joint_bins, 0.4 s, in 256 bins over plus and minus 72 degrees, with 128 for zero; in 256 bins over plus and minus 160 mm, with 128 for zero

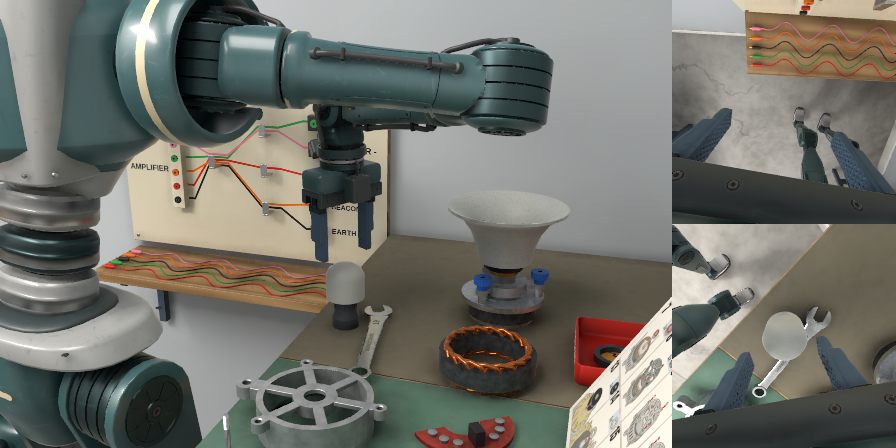R joints 78 69 -96 137 -106 82 1, 299 -242 127, 1 -1 -100, 93 -36 1, 70. L joints 72 -23 59 101 103 116 110, 443 372 251, 0 0 -100, 0 -100 0, 110. Torso joints 497. Base. Camera -543 -737 481, 81 49 -31, 51 -86 -2

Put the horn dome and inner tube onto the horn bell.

127 127 127 127 126 127 125 162 128 128 128 128 128 128 128 255 128 128 128 128
